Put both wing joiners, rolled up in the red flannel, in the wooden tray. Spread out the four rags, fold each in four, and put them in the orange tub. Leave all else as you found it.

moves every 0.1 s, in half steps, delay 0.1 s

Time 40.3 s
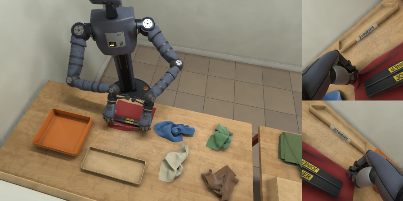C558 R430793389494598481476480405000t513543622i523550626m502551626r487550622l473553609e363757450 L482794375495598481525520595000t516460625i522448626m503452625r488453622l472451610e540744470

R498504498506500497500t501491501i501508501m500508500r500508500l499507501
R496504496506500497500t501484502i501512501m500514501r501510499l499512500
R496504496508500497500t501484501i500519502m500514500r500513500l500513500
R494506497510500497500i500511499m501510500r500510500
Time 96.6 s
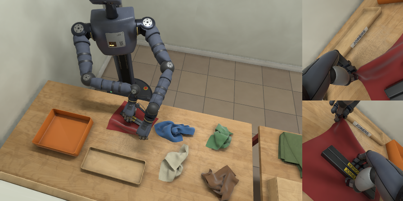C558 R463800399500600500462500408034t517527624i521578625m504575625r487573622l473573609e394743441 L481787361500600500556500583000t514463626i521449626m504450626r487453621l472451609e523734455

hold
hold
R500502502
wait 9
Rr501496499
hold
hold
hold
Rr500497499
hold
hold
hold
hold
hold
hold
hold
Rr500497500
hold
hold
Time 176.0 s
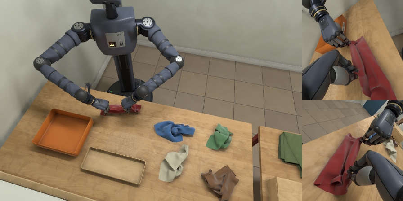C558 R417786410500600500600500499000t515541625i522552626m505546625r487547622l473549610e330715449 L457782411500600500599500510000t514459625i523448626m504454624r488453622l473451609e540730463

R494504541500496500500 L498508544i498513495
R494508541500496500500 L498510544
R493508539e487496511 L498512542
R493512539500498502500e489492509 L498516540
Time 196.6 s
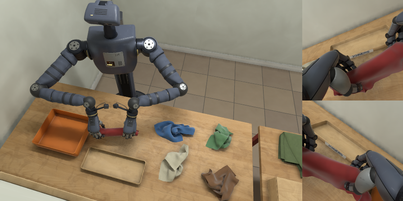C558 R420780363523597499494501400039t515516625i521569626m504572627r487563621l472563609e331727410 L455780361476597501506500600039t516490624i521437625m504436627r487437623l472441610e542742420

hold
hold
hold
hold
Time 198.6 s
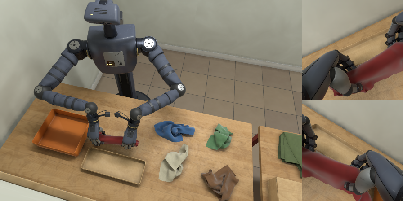C558 R421779350522597496482500402039t514516625i521569626m504572627r487563621l472563609e338728405 L456779345477597504518500598039t517490624i521437625m504436627r487437623l472441610e538740416

R505498461500510500500e525494484 L503500447498510500500
R507498461498512500500e529496483 L503498446498510500500
R506498459498512500500 L503498447500510500500
R504500459500510500500 L501500448500508500500
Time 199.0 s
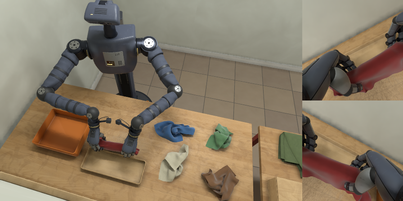C558 R423780342522597494474500404039t514516625i521569626m504572627r487563621l472563609e343727402 L457779333477597506526500597039t517490624i521437625m504436627r487437623l472441610e533738411

R500502460500508500500 L498502450498506500500
R496504458 L494504452498504500500e464488477
R494504456 L492504455
R490504455 L490504455
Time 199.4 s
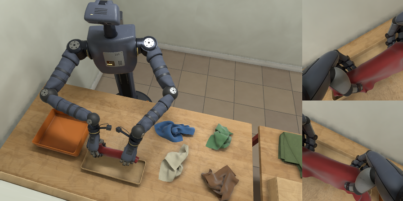C558 R423780332522597493469500405039t514516625i521569626m504572627r487563621l472563609e348728399 L457780322477597507531500595039t517490624i521437625m504436627r487437623l472441610e525736407

R490506455 L490506455
R492508455 L492506455
R492506455e519496492 L492506455
R490506457e521494490 L490506455
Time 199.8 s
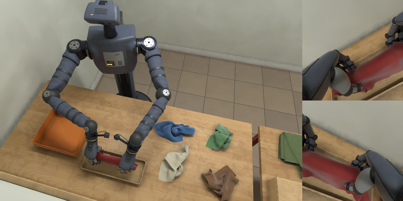C558 R421782322522597494470500405039t514516625i521569626m504572627r487563621l472563609e352728398 L455782312477597507531500595039t517490624i521437625m504436627r487437623l472441610e515734402

R490506457 L490508455
R493518464 L491518463
R494528474 L494528474
R499536492 L499536492
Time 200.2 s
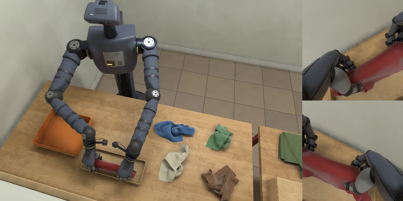C558 R419785314522597494470500405039t514516625i521569626m504572627r487563621l472563609e357728396 L453785304477597507531500595039t517490624i521437625m504436627r487437623l472441610e499731399

R503538508 L503540506
R508536523 L508538519
R509530531 L509530531
R509522535 L509522535
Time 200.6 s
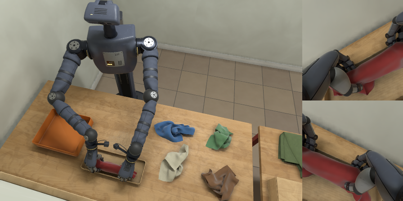C558 R420793316522597493470500405039t514516625i521569626m504572627r487563621l472563609e358732397 L453793306477597507531501595039t517490624i521437625m504436627r487437623l472441610e496734400

R509516533 L509516533
R506510526e492502503 L506510528
R504508520e494498501 L504506520
R503502510 L503504510
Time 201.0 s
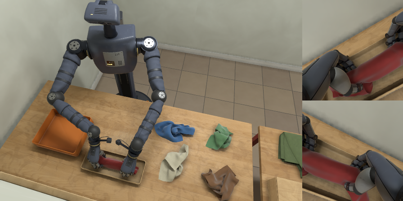C558 R421797322522597493469500405039t514516625i521569626m504572627r487563621l472563609e355735399 L455797312477597506530501595039t517490624i521437625m504436627r487437623l472441610e508740403

hold
hold
hold
R500500502 L500500502
R500502502
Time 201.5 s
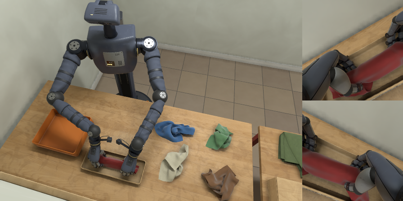C558 R421797323522597493470500405039t514516625i521569626m504572627r487563621l472563609e355735399 L455797313477597506530501595039t517490624i521437625m504436627r487437623l472441610e510741404

R500504504 L500504502
R500506504 L500506504
R500508504 L500508504
R500508504 L500506502
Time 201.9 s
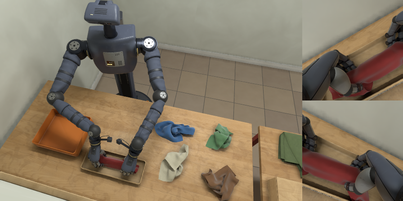C558 R421798323522597493469500405039t514516625i521569626m504572627r487563621l472563609e355735399 L455798314477597506530501595039t517490624i521437625m504436627r487437623l472441610e510742404

R500508502 L500506502
L500506502
R500506500
hold
hold
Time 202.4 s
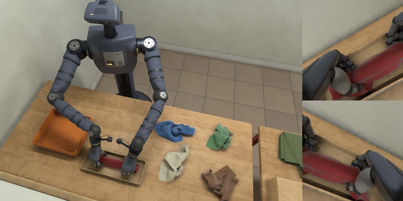C558 R421798324522597493470499405039t514516625i521569625m504571627r487563621l472563609e355736399 L456798314477597506531501595039t517490624i521437625m504436627r487437623l472441610e510742404

R500500498
hold
hold
hold
R500500500
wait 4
R500504502t502523495i500488497m500490496r501500500l500501500 L500506502t500473496i500508498m501509497r501504498l500499500
R500506502t502514498i500496499m500497498r500506501l500507501 L500506504t499481498i500499499m500500498r500496499l500491501
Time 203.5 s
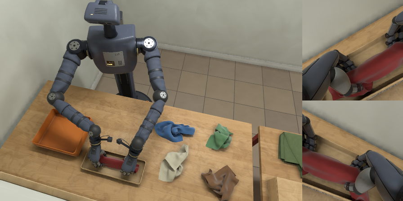C558 R421798324522597493470500405039t514516625i521569625m504571627r487563621l472563609e355736399 L455798314477597506531501595039t517490624i521437625m504436627r487437623l472441610e510742404

R502504504t501503500i500506500m500505499r500512501l500513501 L503506506t498491500i500489501m500489499r500487499l500483501
R502504504t501498500i500510500m500508499r500515500l500516500 L501504506t498497500i500485500m500486499r500486499l500481500
Rt500497500i500509500m500507499r500514500 L500504504t498499500i500488500m500488499r501487499l500487499
R500502502t500496500m500506500r500507500l500506499 L502502502m500494499r500494500l501493499
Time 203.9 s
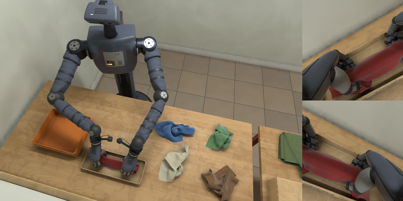C558 R422799325521597493469500405043t515518625i521575626m504576626r487574622l472576610e355736399 L456799315477597506530501595044t516484624i521426626m504426626r487426622l472425611e512742405

Ri500501500m500504500r500502500 Lt499501500i500498500m500499500r500498500
R500500500t500499500m500501500 Li500501500
Li500501500
Rm500499500
hold
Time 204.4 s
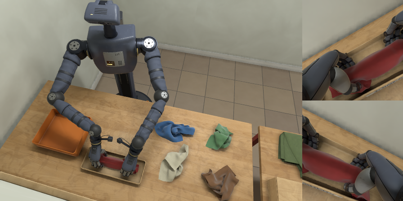C558 R422799325521597493469500405051t515514625i521580626m504581625r487580622l472582609e355736399 L456799315477597506530501595051t515486624i521420625m504421626r487420621l473418610e512743405

Rm500498500r500499500
R500496500m500499500 L500496500
R500484500 L500484500
R500468500 L500470500
R500454502 L500454502t501500500
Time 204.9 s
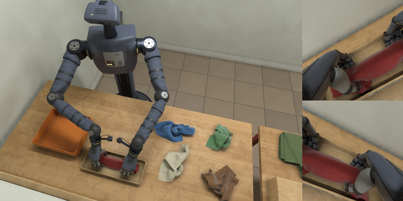C558 R422797324522597493469500405051t515514625i521579626m504579625r487579622l472582609e355735399 L456797315477597506530501595051t514486624i521420625m504421626r487420621l473418610e513742405

R498446504 L502446504
R500446518500494504500r500501500 L517446509500494496500
R497452532501488508500e476468500 L532454517499488492500
R496458545501484510500e472466502 L540462525499484488500
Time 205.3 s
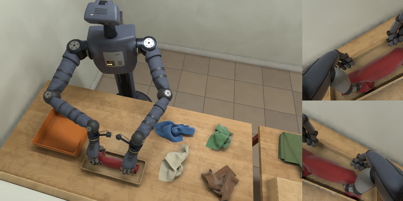C558 R421786327520598494472499404051t515514625i521579626m504579625r487580622l472582609e352731399 L458786316479598505527501596051t515486624i521420625m504421626r487420621l473418610e517738405

R496462551503482512500 L546468526499482488500
R497466554503480512500 L546470526501482488500
R497468553503480512500 L546472526501482486500
R497468553503480514500 L546472524499482486500e537476511
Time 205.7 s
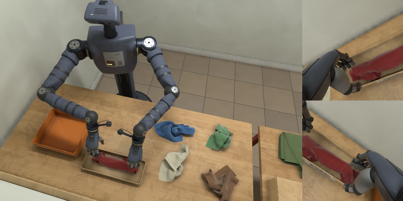C558 R420778338512599497486498401051t515514625i521579626m504579625r487580622l472582609e346725400 L468779322488599502514499599051t515486624i521420625m504421626r487420621l473418610e528735407

R497468553503480514500 L546472524499482488500
R496470547503482510500 L544474522499482488500
R498474540503486508500 L538478521501486490500
R497480532503490508500 L527482516501490492500
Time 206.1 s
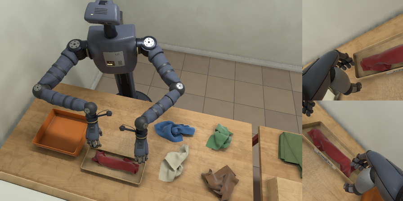C558 R419771349504600499499499400051t515514625i521579626m504579625r487580622l472582609e341720402 L478774327497600500501500600051t515486624i521420625m504421626r487420621l473418610e535731410

R498486522501492506500 L521486510499492494500
R499492512500494504500 L510494505
hold
hold
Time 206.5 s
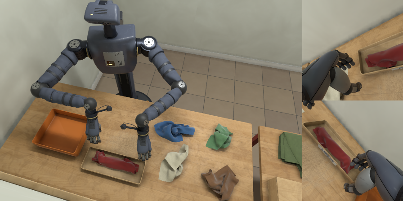C558 R419769353500600500505500400051t515514625i521579626m504579625r487580622l472582609e339718402 L482771329500600500496500600051t515486624i521420625m504421626r487420621l473418610e538729411

hold
L520498502500498500500t500504500i500496500m500496500r500496500l500496499
L543496504
L565494504r500497500
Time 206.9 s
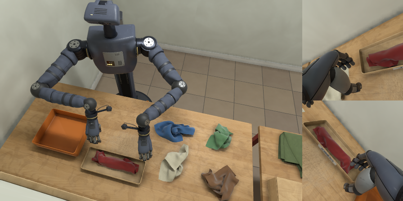C558 R418769353500600500505500400051t515514625i521579626m504579625r487580622l472582609e339718402 L485771329500600500495500600054t515488624i521419625m504419626r487418621l473416609e539729412

L577492505502498500500t500501500
L585490505
L587490504500498500500e545486536
L589490504e543484536
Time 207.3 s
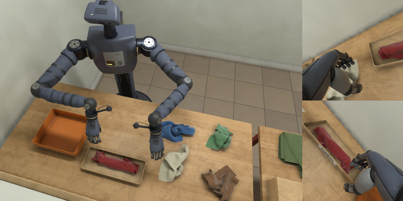C558 R419769353500600500505500400051t515514625i521579626m504579625r487580622l472582609e340718402 L502769330500600501494499600058t515490624i521417625m504417625r487416621l473415609e547728418

L591490506500498500500e539486537
L591490506
L589492506500498500500
L589490504500498500500
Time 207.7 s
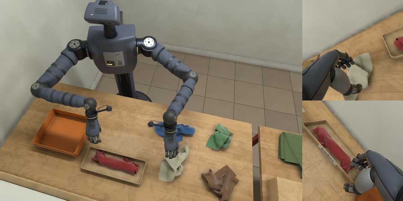C558 R419769353500600500505500400051t515514625i521579626m504579625r487580622l472582609e339718402 L521767331500600500493500600058t515490624i521417625m504417625r487416621l473415609e556725426

L589490504500498500500
L589490506500498500500
L591490506500496498500
L591490504
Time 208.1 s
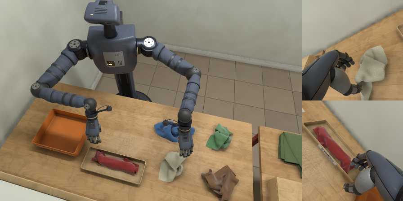C558 R419769353500600500505500400051t515514625i521579626m504579625r487580622l472582609e339718402 L540765332500600501491499600058t515490624i521417625m504417625r487416621l473415609e561724432

L587490504500498500500
L579492505e511486515
L569492504500498500500
L554492503
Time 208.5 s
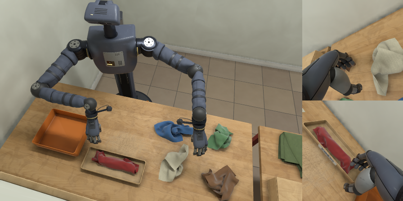C558 R419769353500600500505500400051t515514625i521579626m504579625r487580622l472582609e339718402 L558763333500600500490500599058t515490624i521417625m504417625r487416621l473415609e564722436

L538496503
L520498502
hold
hold
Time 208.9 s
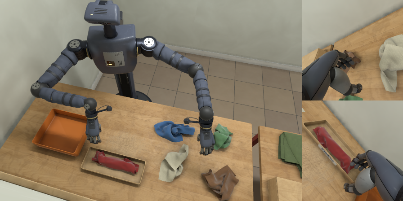C558 R419769353500600500505500400051t515514625i521579626m504579625r487580622l472582609e340718402 L566762334500600501489499599058t515490624i521417625m504417625r487416621l473415609e564721437

hold
hold
L498504502500504500500
L496508504500512500500
L495510507500518500500
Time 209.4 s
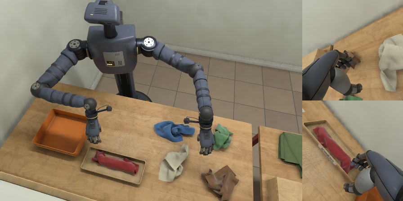C558 R419769353500600500505500400051t515514625i521579626m504579625r487580622l472582609e340718402 L565763334500600501492499600058t515490624i521417625m504417625r487416621l473415609e564721437

L493512507500520500500
L493512509500522500500
L493514509500524500500
L493516509500524500500
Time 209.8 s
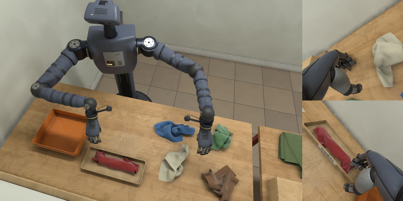C558 R419769353500600500505500400051t515514625i521579626m504579625r487580622l472582609e340718402 L564766335500600501507499600058t515490624i521417625m504417625r487416621l473415609e565722438

L491516509500524500500
L491514509500526500500
L491516509500526500500
L491514509500524502500
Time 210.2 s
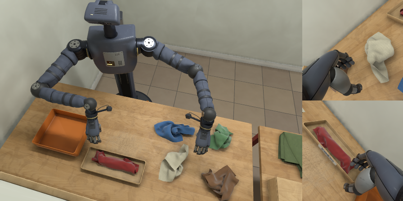C558 R419769353500600500505500400051t515514625i521579626m504579625r487580622l472582609e340718402 L562769337501600500526499597058t515490624i521417625m504417625r487416621l473415609e565724439

L491514509500524502500
L493516509500524500500
L493516511500524500500
L491514509500524500500
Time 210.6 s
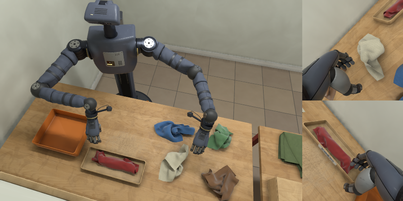C558 R419769353500600500505500400051t515514625i521579626m504579625r487580622l472582609e340718402 L560773339500600500543500590058t515490624i521417625m504417625r487416621l473415609e564726438

L491514509500524500500
L491516509500524500500
L493516509500524500500
L493514509500526500500
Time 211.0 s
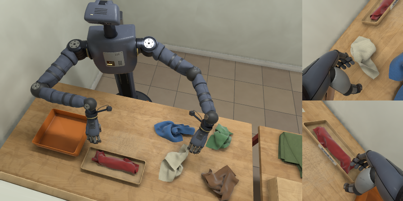C558 R419769353500600500505500400051t515514625i521579626m504579625r487580622l472582609e340718402 L558776341500600500559500581058t515490624i521417625m504417625r487416621l473415609e563728437

L491514509500526500500
L491514509500524500500
L491514509500524500500
L493514509500524500500
